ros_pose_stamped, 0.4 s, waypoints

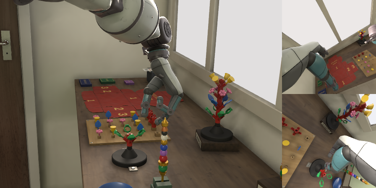R 759 -218 112, -53 -25 -81, 84 -29 -46, 12, tips 21 35 153, 23 81 154, 9 54 93. L 611 251 537, 0 0 -100, -100 0 0, 119, tips 22 14 152, 30 -130 154, 6 -130 154. Camera 481 -1182 463, 23 93 -27, 97 -24 2
right_pose: {position: {x: 0.7590, y: -0.2182, z: 0.1120}, orientation: {x: -0.745, y: -0.591, z: 0.300, w: 0.072}}
right_gripper: {position: 0.0119}
right_thumb: {thumb_x: 0.0213, thumb_y: 0.0352, thumb_z: 0.1527}
right_index: {index_x: 0.0232, index_y: 0.0809, index_z: 0.1544}
right_middle: {middle_x: 0.0087, middle_y: 0.0541, middle_z: 0.0927}
left_pose: {position: {x: 0.6107, y: 0.2510, z: 0.5369}, orientation: {x: 0.707, y: -0.707, z: 0.000, w: 0.001}}
left_gripper: {position: 0.1190}
left_thumb: {thumb_x: 0.0215, thumb_y: 0.0136, thumb_z: 0.1519}
left_index: {index_x: 0.0299, index_y: -0.1296, index_z: 0.1536}
left_middle: {middle_x: 0.0058, middle_y: -0.1301, middle_z: 0.1545}

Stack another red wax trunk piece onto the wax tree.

right_pose: {position: {x: 0.7892, y: -0.1285, z: 0.1063}, orientation: {x: -0.868, y: -0.453, z: 0.203, w: -0.012}}
right_gripper: {position: 0.0122}
right_thumb: {thumb_x: 0.0214, thumb_y: 0.0348, thumb_z: 0.1527}
right_index: {index_x: 0.0237, index_y: 0.0799, index_z: 0.1544}
right_middle: {middle_x: 0.0087, middle_y: 0.0542, middle_z: 0.0929}
left_pose: {position: {x: 0.6106, y: 0.2512, z: 0.5371}, orientation: {x: 0.707, y: -0.707, z: 0.001, w: 0.001}}
